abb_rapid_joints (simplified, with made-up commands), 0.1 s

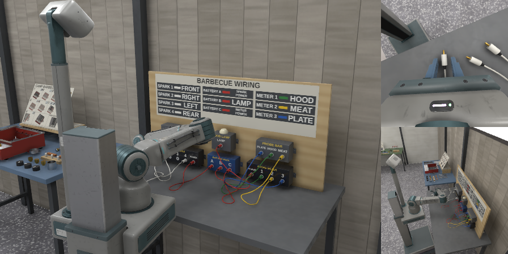R joints 27 82 74 116 -61 62 -77, 368 242 18, -42 22 -88, 45 89 1, 32. Torso joints 552. Camera -1039 -737 773, 88 40 -27, 41 -91 -2
MoveAbsJ [27.1,82.3,73.7,116.4,-61.4,61.8,-76.7], v10, fine, tool0;
g_MoveTo 31.6;
Set_torso [552.4];

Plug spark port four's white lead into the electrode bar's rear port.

g_MoveTo 0.0;
